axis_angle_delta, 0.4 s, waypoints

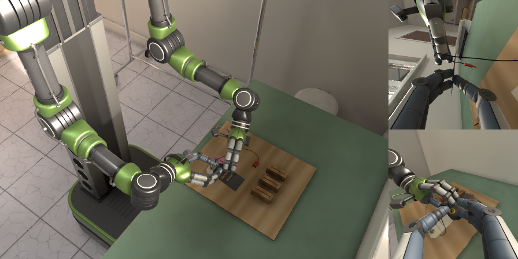R 507 -48 961, 61 72 -35, 76 -65 0, 14, tips 0 -16 145, 12 15 146, -12 15 146. L 536 -9 935, 34 -94 -3, -6 1 -100, 0, tips 0 6 145, 12 -7 147, -12 -7 146. Base. Camera 786 -572 1865, -35 52 -78, 82 58 1

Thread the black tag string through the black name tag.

right position: -2.6 -2.1 -2.8; rotation: 0.27 0.79 -0.54 0.1; gripper: 1.4; thumb: 0.0 0.0 0.0; index: 0.0 0.1 0.0; middle: 0.0 0.1 0.0
left position: 0.0 0.0 -0.1; rotation: -0.90 -0.39 0.19 2.6; gripper: 0.1; thumb: 0.0 -1.1 -0.6; index: 0.0 0.9 -0.4; middle: 0.0 0.9 -0.4
base: 0.0 0.0 0.0
